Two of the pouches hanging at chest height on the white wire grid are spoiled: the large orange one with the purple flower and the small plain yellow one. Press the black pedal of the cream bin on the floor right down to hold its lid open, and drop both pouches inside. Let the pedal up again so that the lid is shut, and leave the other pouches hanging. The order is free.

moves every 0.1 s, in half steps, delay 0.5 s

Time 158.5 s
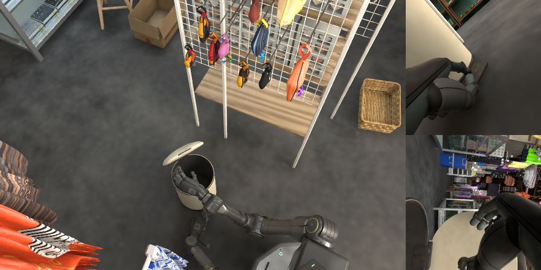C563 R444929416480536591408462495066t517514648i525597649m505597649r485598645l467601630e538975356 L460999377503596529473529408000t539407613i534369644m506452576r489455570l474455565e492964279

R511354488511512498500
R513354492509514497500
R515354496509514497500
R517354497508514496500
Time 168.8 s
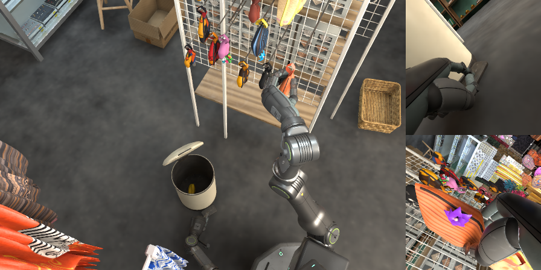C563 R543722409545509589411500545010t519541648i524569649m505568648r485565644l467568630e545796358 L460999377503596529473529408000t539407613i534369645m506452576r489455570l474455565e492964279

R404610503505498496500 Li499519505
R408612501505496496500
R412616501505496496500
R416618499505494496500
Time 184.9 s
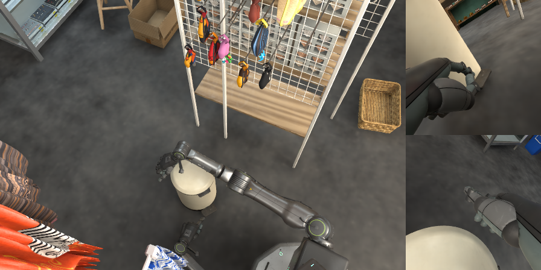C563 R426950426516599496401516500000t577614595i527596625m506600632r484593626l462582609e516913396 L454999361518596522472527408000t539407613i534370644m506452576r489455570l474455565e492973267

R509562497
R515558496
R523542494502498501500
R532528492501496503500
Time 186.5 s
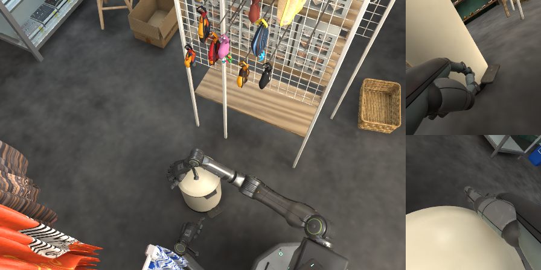C563 R440965422509600498401509491000t577614595i527598625m506600632r484594626l462584608e532941399 L454999361518596523472527408000t539407613i534370644m506452576r489455570l474455565e492973267

R591506487494484508500
R592506489496484507500i499495500l501498500
R590506491496484502500i499495499l501499500
R589504493498484499500i499494499
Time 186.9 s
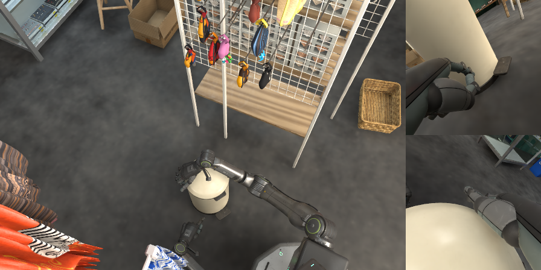C563 R453966418503600498402503481000t577614595i528597625m506600632r484593626l462581608e547952404 L454999361518596523472527408000t539407613i534370644m506452576r489455570l474455565e492973267

R590504495499484497500
R590502498499484497500l500500501
R589502500499484497500i500493499l500501500
R590502503499484497500i500492499
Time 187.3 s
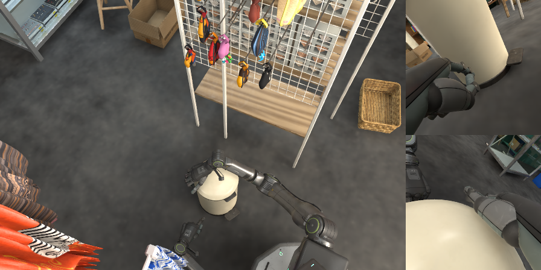C563 R466967416498600497404497472000t577614595i528597625m506600632r484593626l463580608e561957409 L454999361518596523472527408000t539407613i534370644m506452576r489455570l474455565e492973267

R589502504499484497500
R589502507502482497500l499501500
R588500509503482495500i500491499
R587500510504482493500
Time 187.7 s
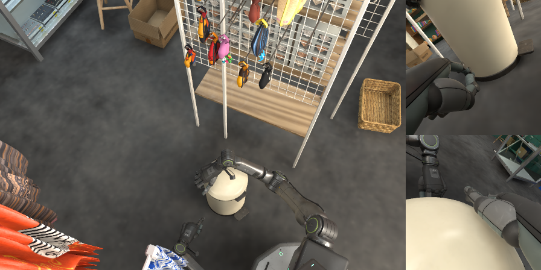C563 R479967414499600497407498464000t577614595i527598625m506600632r484593626l463580609e573958413 L454999361518596523472527408000t539407613i534370644m506452576r489455570l474455565e492973267

R588500513504482491500i500491499
R586498515505482489500i500490499
R585496516507482486500
R584496518509482487500
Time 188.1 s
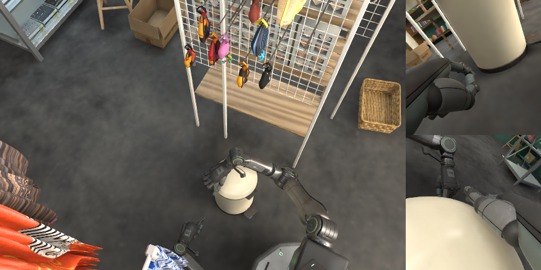C563 R492967415500600497410499456000t577614595i527598625m506600632r484593626l462581608e585956418 L454999361518596523472527408000t539407613i534370644m506452576r489455570l474455565e492973267

R585496521510482485500
R585496521510484485500
R581496523510484485500
R576496523509484487500
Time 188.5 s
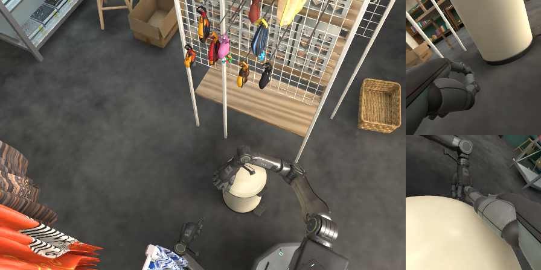C563 R505966416504600500415503447000t577614595i527597625m506600632r484593626l462581608e595952422 L454999361518596523472527408000t539407613i534370644m506452576r489455570l474455565e492973267

R569496522508486488500
R563496521507486490500
R556496521507488490500
R552496520508488491500
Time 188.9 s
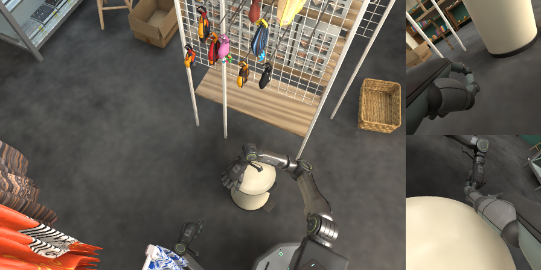C563 R518966419511599506421512441000t577614595i527595625m506600632r484593626l462581608e604947425 L454999361518596523472527408000t539407613i534370644m506452576r489455570l474455565e492973267

R544496517507490493500
R539496517506492494500
R532498514503494495500i501493499
R525498512503494495500
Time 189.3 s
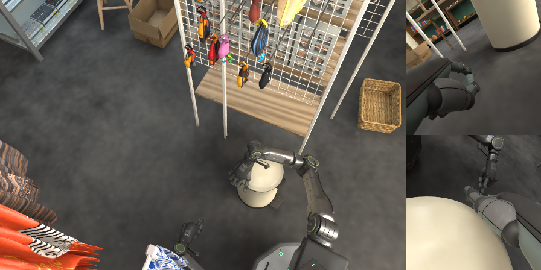C563 R527965422515598510425518436000t577614595i527595625m506600632r484593626l462581608e610943427 L454999361518596523472527408000t539407613i534370644m506452576r489455570l474455565e492973267

Ri500494499
R508498503
R497496493
R486490486
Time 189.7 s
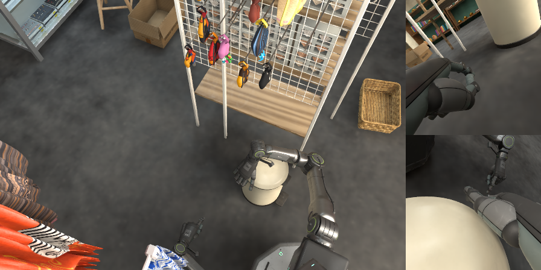C563 R535965424518597515430524433000t577614595i527595625m506600632r484593626l462581608e616938429 L454999361518596523472527408000t539407613i534370644m506452576r489455570l474455565e492973267

R478470478500500500500
R473446475499500504500i500497499
R472416474498502511500i500503500
R473392475493504517500i500506501 L500498500
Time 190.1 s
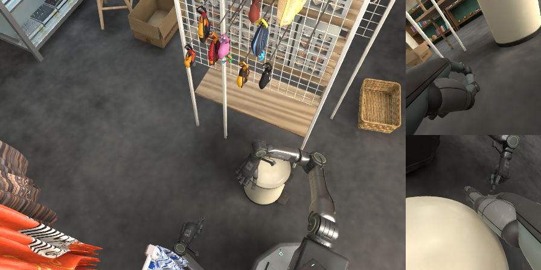C563 R537964425519597516432525432000t577614595i528595625m506600632r484593626l462581608e616938429 L454999361518596522472527408000t539407613i534370644m506452576r489455570l474455565e492973267

R475374476492504523500
R478366475489506527500
R480370477488506528500
R483378479488506528500
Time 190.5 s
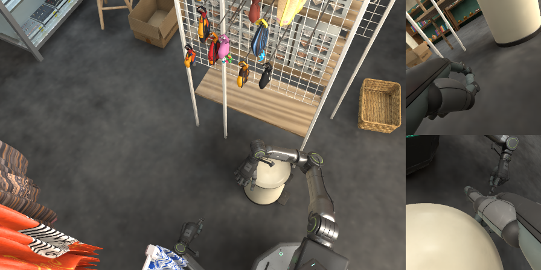C563 R534960422519597516431525432000t577614595i528590624m506600632r484593626l462581608e612937430 L454999361518596522472527408000t539407613i534370644m506452576r489455570l474455565e492973267

R485400483489504524500
R490424486492504519500 L501498498
R494454491
hold
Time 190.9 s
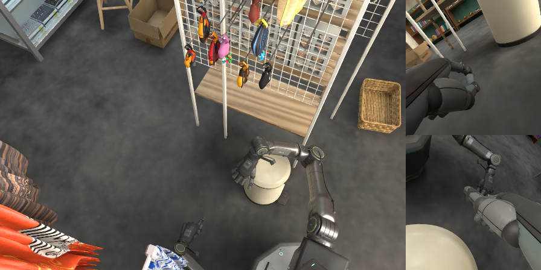C563 R529944419509599513428515432000t577614595i528595625m506600632r484593626l462581608e613926434 L454999361518596522472527408000t539407613i534370644m506452576r489455570l474455565e492973267

R499490497498500503500
hold
hold
hold
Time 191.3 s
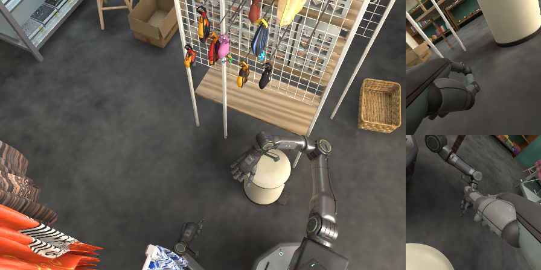C563 R526926415495600507425501434000t577614595i528595625m506600632r484593626l462581608e619909437 L454999361518596523472527408000t539407613i534370644m506452576r489455570l474455565e492973267

R509502494503492499500
R521508490508484498500
R537514481512474496500
R547520476515466496500
